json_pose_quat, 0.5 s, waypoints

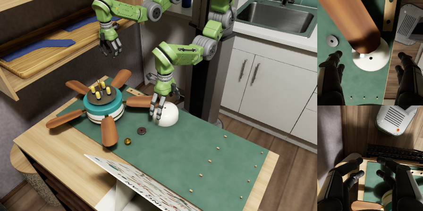R 462 -155 138, 0 0 -100, -45 89 0, 31, tips 18 -24 146, 18 23 146, -18 23 146, -18 -23 146. L 447 292 86, 0 0 -100, -95 -31 0, 126, tips 19 74 146, 18 -74 147, -18 -74 146, -18 74 146. Base. Camera 888 878 786, -41 -59 -69, -81 59 -3
{"right": {"position": [0.462, -0.155, 0.138], "rotation": [0.002, 0.232, -0.973, 0.000], "gripper": 0.031, "thumb": [0.018, -0.024, 0.146], "index": [0.018, 0.023, 0.146], "middle": [-0.018, 0.023, 0.146], "ring": [-0.018, -0.023, 0.146]}, "left": {"position": [0.447, 0.292, 0.086], "rotation": [0.001, -0.809, 0.588, 0.000], "gripper": 0.126, "thumb": [0.019, 0.074, 0.146], "index": [0.018, -0.074, 0.147], "middle": [-0.018, -0.074, 0.146], "ring": [-0.018, 0.074, 0.146]}, "base": [0.000, 0.000, 0.000]}

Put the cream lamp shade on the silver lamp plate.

{"right": {"rotation": [0.002, 0.232, -0.973, -0.001]}, "left": {"position": [0.446, 0.290, 0.037], "rotation": [0.003, -0.810, 0.587, 0.000], "index": [0.018, -0.074, 0.146], "middle": [-0.018, -0.074, 0.147]}}
